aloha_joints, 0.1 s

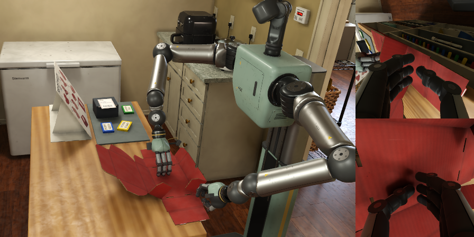R joints 86 36 -116 108 -37 1 64, 454 -37 882, -3 48 -88, -4 88 48, 2, tips 0 -9 143, 23 10 147, 0 10 147, -23 10 146. L joints 70 83 -112 124 -21 13 30, 358 200 913, 14 -75 -65, 6 66 -75, 3, tips 0 11 145, 23 -10 146, 0 -10 147, -23 -10 146. Torso joints 806. Base. Camera 893 1242 1821, -32 -84 -45, -95 31 9
[1.225, 1.450, -1.957, 2.167, -0.373, 0.230, 0.529, 0.03, 0.000, 0.011, 0.145, 0.023, -0.010, 0.146, 0.000, -0.010, 0.147, -0.023, -0.010, 0.146, 1.496, 0.636, -2.027, 1.878, -0.649, 0.011, 1.118, 0.01, 0.000, -0.009, 0.143, 0.023, 0.010, 0.147, 0.000, 0.010, 0.147, -0.023, 0.010, 0.146, 0.806, 0.000, 0.000, 0.000]

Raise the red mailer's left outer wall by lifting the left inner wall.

[1.022, 1.575, -2.088, 2.181, 0.049, 0.329, 0.228, 0.03, 0.000, 0.011, 0.145, 0.023, -0.010, 0.147, 0.000, -0.010, 0.147, -0.023, -0.010, 0.147, 1.481, 0.629, -2.036, 1.861, -0.645, 0.009, 1.111, 0.21, 0.000, -0.034, 0.150, 0.023, 0.010, 0.147, 0.000, 0.011, 0.146, -0.023, 0.010, 0.146, 0.805, 0.000, 0.000, 0.000]
